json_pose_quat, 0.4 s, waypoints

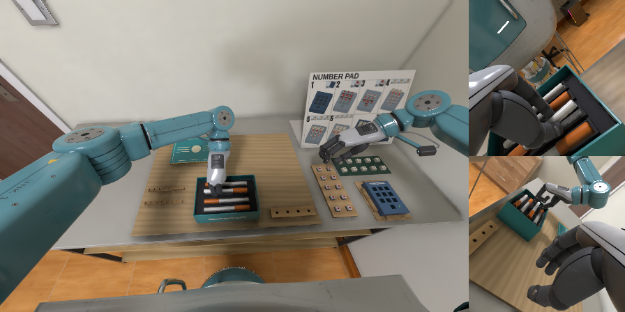R 434 -324 952, 1 20 -98, 7 98 20, 26, tips 15 26 125, 24 67 125, 6 67 125. L 387 39 879, -10 4 -99, 99 0 -10, 0, tips 16 -36 124, 16 -57 125, 7 -45 63. Base. Camera 145 -5 1352, 62 -4 -78, -6 -100 0
{"right": {"position": [0.434, -0.324, 0.952], "rotation": [0.004, 0.038, 0.994, 0.102], "gripper": 0.026, "thumb": [0.015, 0.026, 0.125], "index": [0.024, 0.067, 0.125], "middle": [0.006, 0.067, 0.125]}, "left": {"position": [0.387, 0.039, 0.879], "rotation": [0.051, -0.706, -0.706, 0.020], "gripper": 0.000, "thumb": [0.016, -0.036, 0.124], "index": [0.016, -0.057, 0.125], "middle": [0.007, -0.045, 0.063]}, "base": [0.000, 0.000, 0.000]}

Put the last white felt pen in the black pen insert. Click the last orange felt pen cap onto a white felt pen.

{"right": {"thumb": [0.015, 0.027, 0.125]}, "left": {"position": [0.387, 0.036, 0.877], "rotation": [0.060, -0.706, -0.706, 0.013], "thumb": [0.016, -0.042, 0.122], "index": [0.017, -0.051, 0.123]}}
